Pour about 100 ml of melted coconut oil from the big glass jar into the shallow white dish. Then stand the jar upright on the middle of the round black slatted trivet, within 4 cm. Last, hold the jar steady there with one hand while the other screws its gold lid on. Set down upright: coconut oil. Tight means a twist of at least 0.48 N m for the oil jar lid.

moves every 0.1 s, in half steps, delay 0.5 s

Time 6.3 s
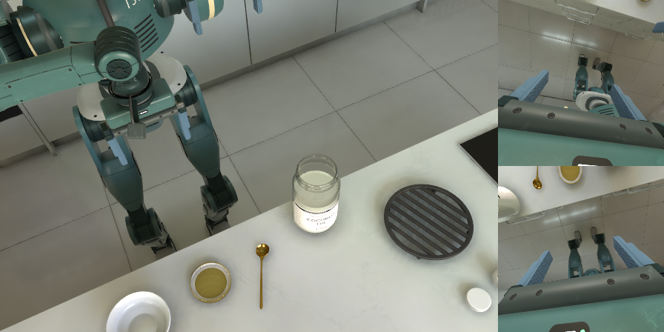C554 R443663382500600500410501457110e369618371 L477636433500600500410500457110e518600493

hold
R502502502502504500500 L502502498502496504500
R506506505506512499500 L504504496505490511500
R513512507514526500500 L509508491510480521500
R519516510520540500500 L515514488517468532500
R525520515526550499500 L522518482520460540500
R530522519530556499500 L524518478523454547500e524536501
R530522517532560501500 L525518477525454547500
R530522517532560503500 L527518477525454545500
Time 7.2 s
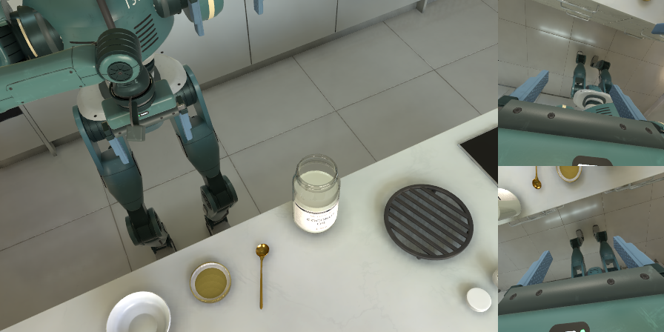C554 R444664383501600506406503466110e369620371 L478636432491600503414494449110e520602492

R533520516532560505500e503522494 L531520475527452545500
R532520518531560507500e500516496 L533522471529452545500
R533520516531560507500 L535522470529454545500e522550498
R533518514531560507500 L538522468529456545460e520552500
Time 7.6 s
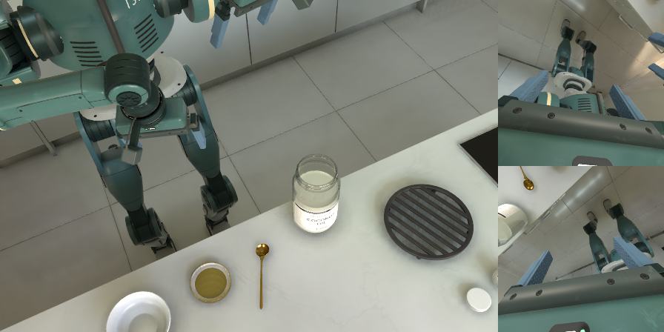C554 R450669387508596526400506508110e371625369 L483640428456589512440481422110e525610492

R533516514531558507500 L540524466531456546460e518554502
R531516513533558508500 L542524464532454544460e516552504
R531516511535558510500 L544524463531454546460e514548503
R531518511535556510500 L546524461529454545460e512546505
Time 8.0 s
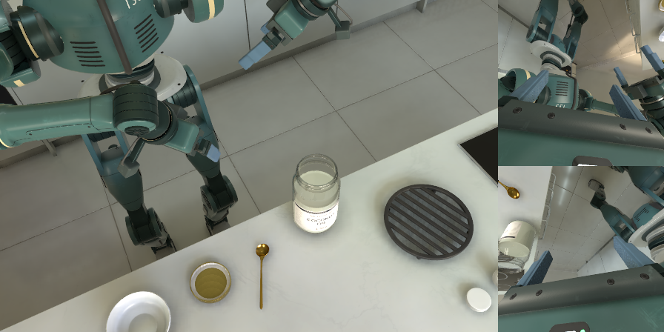C554 R457673390519588543415493552110e372629368 L490645422425566508478486403110e530620491

R533516512535556510500 L551526459529456545460e507540507
R531516511537556510500 L553528457531456548460
R531514509537554508500 L553528455531456546460
R529514507537554508500 L555528454529456545460
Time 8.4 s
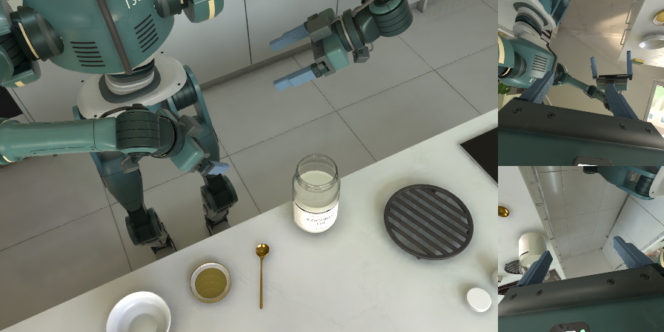C554 R465677393535578552446471579110e370634366 L500650414407536491514509401083e533631492

R529514507539554508500 L557526454529456547460
R530514505541552508500 L559528456529458547462
R528514505543552509500 L559528456529460547500
R526512505543552509500 L561530456529460547500
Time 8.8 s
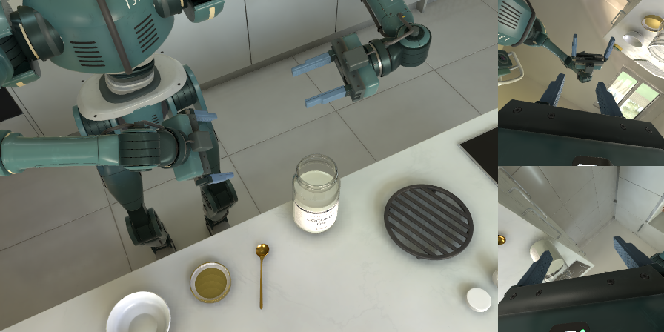C554 R472680395553566554484445582110e368638365 L511656404407507464536541416047e535639493

R526512503544552507500 L561530458529460547500
R526512501546550505500 L558532462529460549500
R524512499548550505500 L558536464531462552500
R522512498548548505500 L556538466531464552500
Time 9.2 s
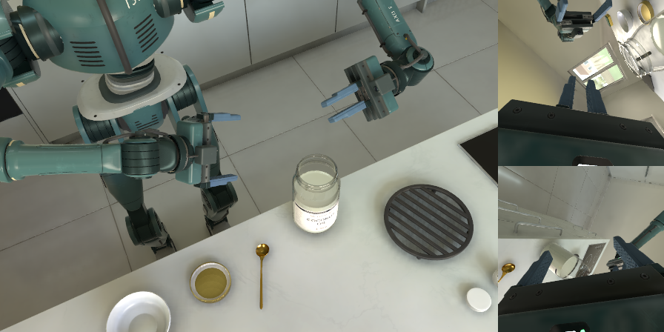C554 R478684396570553548518422560110e366641365 L524662394424488436538572441011e535645493

R520510498550548503500 L554540468531466552500
R521510496550548501500 L551542471533466552500
R519512496550548499500 L549542475533468552500
R517512496551548497500 L547546479530468554500
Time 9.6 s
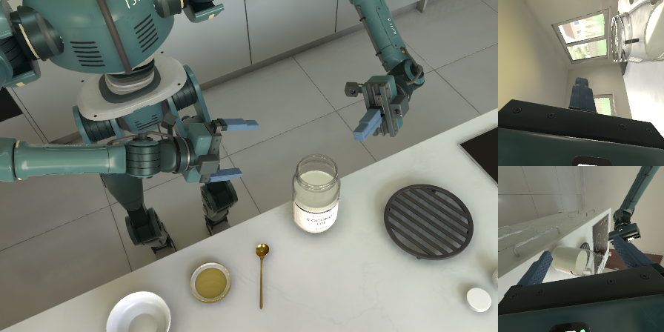C554 R484686396584542535538409518110e367640365 L537669385453482414519593470000e535648495

R517510496551546497500 L543548478532468554500
R517510494551544495500 L540548480533468552500e501492490
R517512494551544493500 L540548484531468552500e504492484
R515512494551542491500 L539550488533466552500e498492480
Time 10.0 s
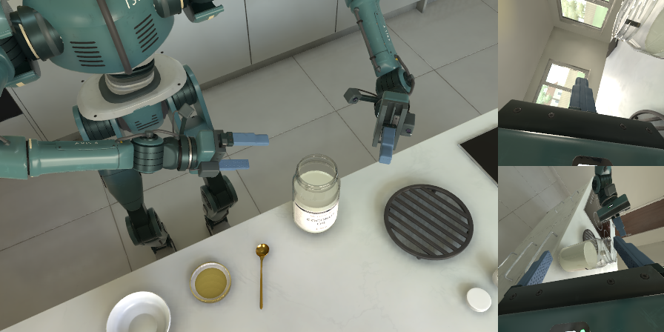C554 R488689396593533517537413468110e371642366 L549678378482491402484599494000e535650495

R515512494549542489500 L541548490533464552500e500492478
R515514494549542489500e513544509 L537544490531462552500e500506478
R515516494550542487500e521582528 L535544494531460550500e502528482
R517516494548542485500e520600536 L534544500531458550500e499526476
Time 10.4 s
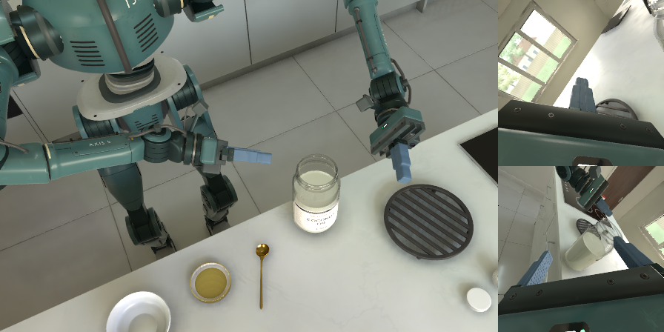C554 R492692394596527495515433427110e374653366 L558689374505513401445583508000e535649493

R513518493544538487500 L534540504527458545500
R510514497538534488500 L528534503526458543500
R506514499529526489500 L521532506526456543500
R504508498519516492500 L513530509524456541500
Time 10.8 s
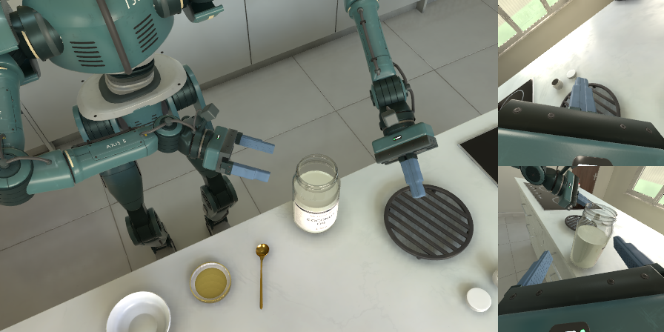C554 R495695393594524475484466407110e379669370 L566699372521542412415553505000e535651488

R502504498508508497500 L507530509520460536500
L503532508517466532500
R502500500500500500500 L501534508514476524500
L499534506509486513500
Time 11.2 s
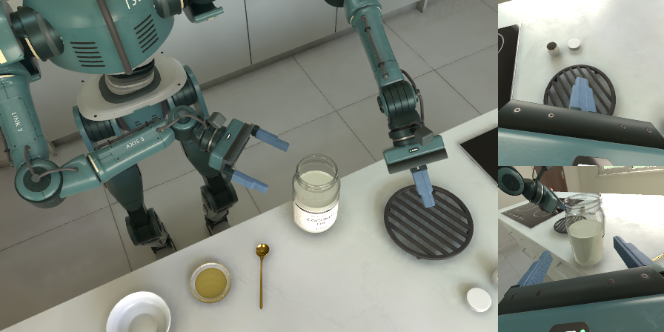C554 R497699392587525459458496409110e383684378 L572707372527567431404521482000e535652480

R500500502 L500528502503494506500
L502522502502498502500
L500512500
hold
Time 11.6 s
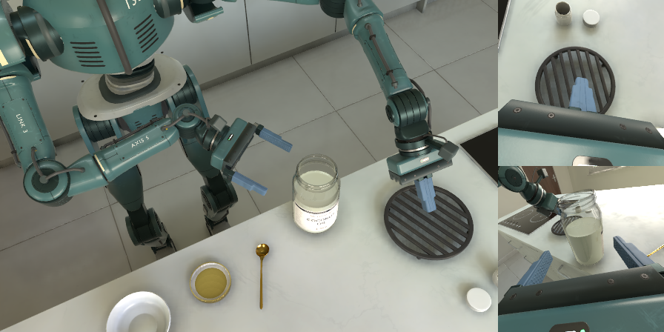C554 R498699392586526456455500411110e384686379 L573714374525581447409502460000e533652471

hold
hold
L502502500
L502506500
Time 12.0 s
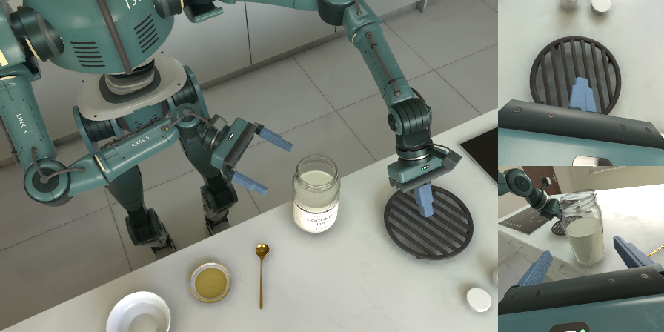C554 R498699392586526456455500411110e384686379 L573719375524583450410500457000e532654469

L500510500e498496498
L500510500
L500508500
L500508500
L500508500
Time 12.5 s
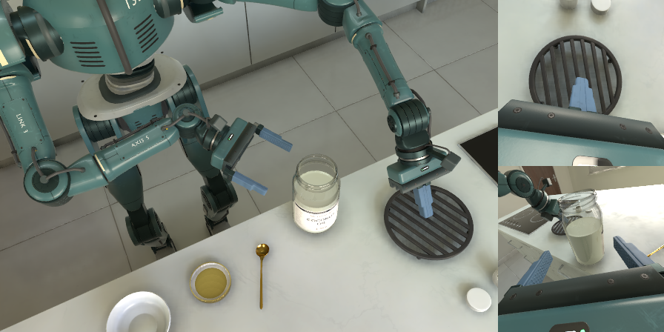C554 R497699392586526457455500411110e384686379 L573720375524583450410500457000e532655469

L500512500
L500502500
hold
hold
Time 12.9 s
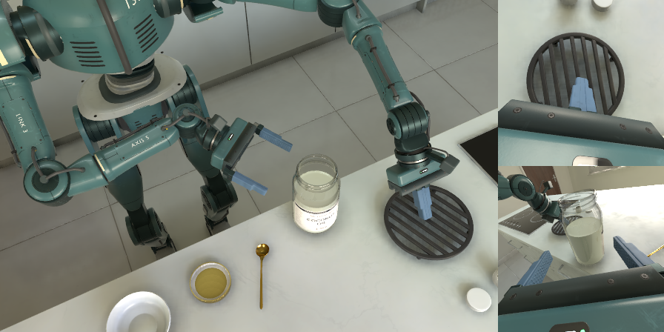C554 R497699392586526457455500411110e384686379 L573721375524583450410500457000e532655468

hold
hold
hold
R507504495
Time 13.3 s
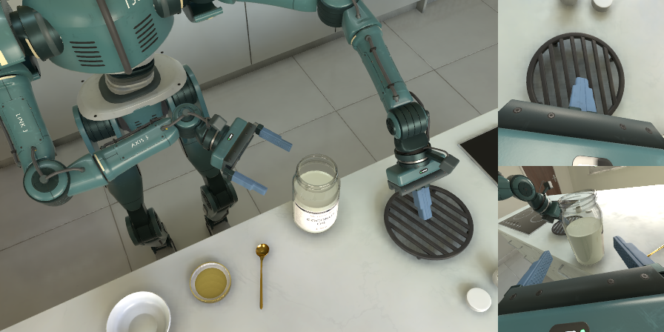C554 R498699392586526457455500411110e384686379 L573721375524583450410500457000e532655468

R513510489
R522516482
R531520475
R539522470
R543520470
R545512473e531488511
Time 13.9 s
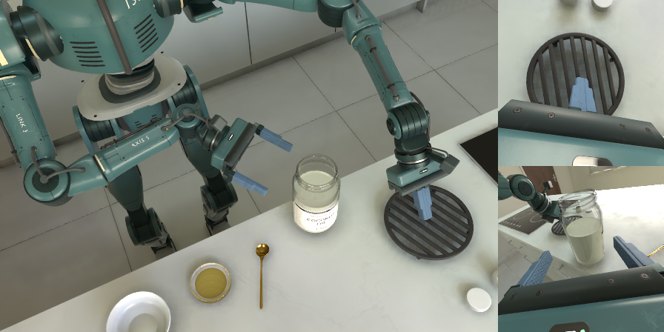C554 R498700391586526456455500411110e385686380 L573721375524583450410500457000e532655468

R545506477
R540504480
R534504482
R526502487
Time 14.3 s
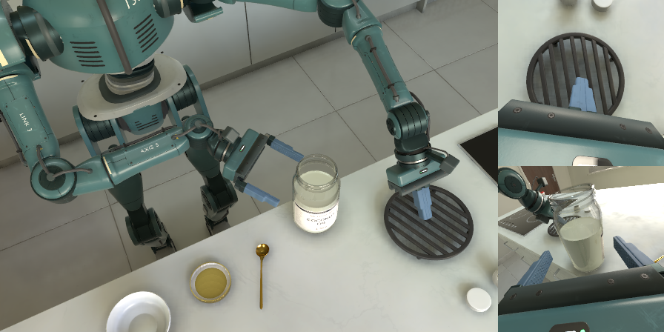C554 R506704386586526456455500411110e389686383 L573722375524583450410500457000e532655468

R515500494
R506500497
hold
hold
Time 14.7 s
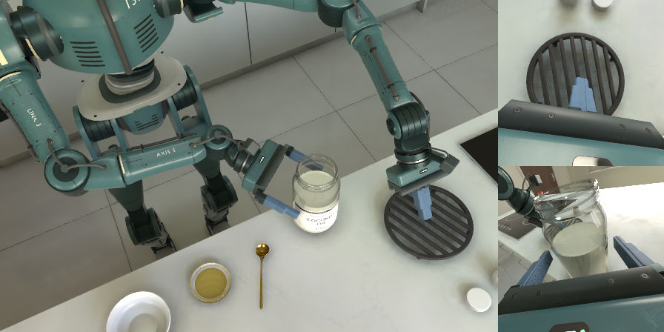C554 R515705381586526456455500411110e396684386 L573722375524583450410500457000e532655468

R500500500500500500460
R500500500500500500460
R500502500500500500460
R500502500500500500460
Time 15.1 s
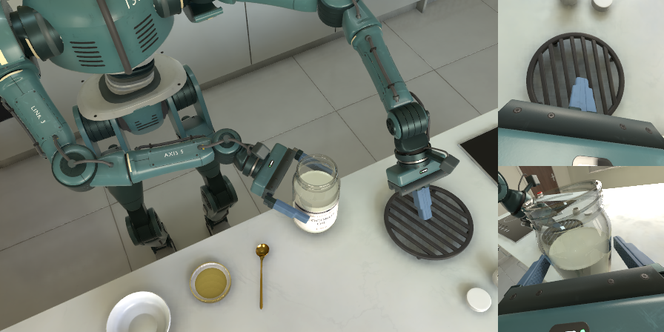C554 R518706379586526456455500411110e398684387 L573722375524583450410500457000e532655468

R500502500500500502490
R500502500500500502490
R500502500500500500490
hold
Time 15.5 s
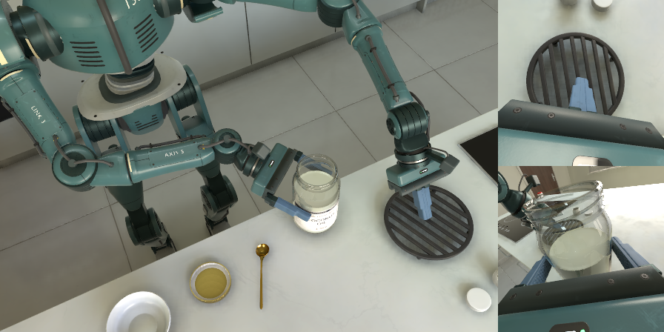C554 R518705379586526457455500411094e398684387 L573722375524583450410500457000e532655468

hold
hold
hold
R500492500
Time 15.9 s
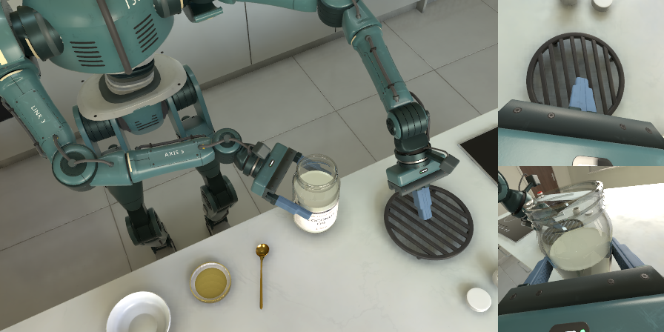C554 R518705379586526457455500411093e398683387 L573722375524583450410500457000e532655468

R500482500
R500462498
R502446500e504468484
R500448500
R500464502
R500480500
hold
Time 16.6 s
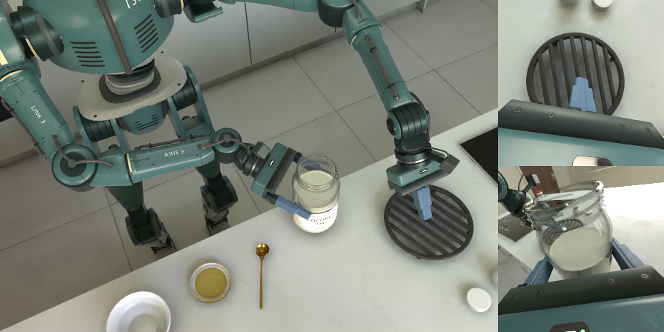C554 R518704379586527457455500411093e398682386 L573722375524583450410500457000e532655469

hold
hold
R492494497500500498500
R481492490502502496500 L500506500
